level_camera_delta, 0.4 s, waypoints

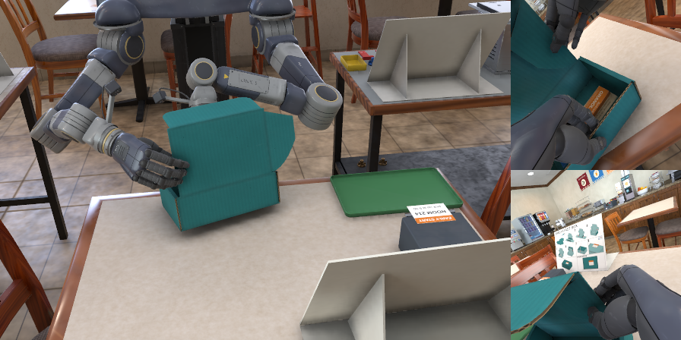R -170 512 924, 87 46 17, 26 -14 -96, 1, tips 15 43 121, 21 58 124, 4 61 125, -12 69 121, -28 59 109. L -151 619 1063, 0 100 0, -6 0 100, 0, tips 17 -42 124, 21 -56 125, 3 -50 125, -11 -46 120, -27 -51 109. Base. Camera 1428, -2 50 87, 100 4 0

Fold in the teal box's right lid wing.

R501500501500500500499t502521490i499484494m500488495r500496500l500497500 L500501500500500500501t494467481i500515493m501508496r500500500l500500500 B500500500
